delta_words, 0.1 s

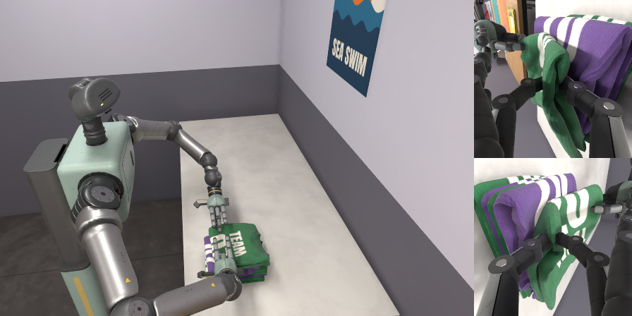R -65 1009 859, -13 50 86, -8 -87 50, 3, tips 0 -12 146, 23 84 143, 0 9 148, -23 88 140. L -85 1000 1017, 14 50 -86, -6 87 49, 7, tips 0 15 144, 23 -78 145, 0 -10 146, -23 -85 142. Base. Camera 1939, -1 54 84, 100 1 0

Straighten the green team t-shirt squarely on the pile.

R left 6 tipaway 0 close 3t500512495i500506496m500482492r500501500 L left 2 down 1 away 4 close 7t500493498i500500500m500511495r500500500 B500500500
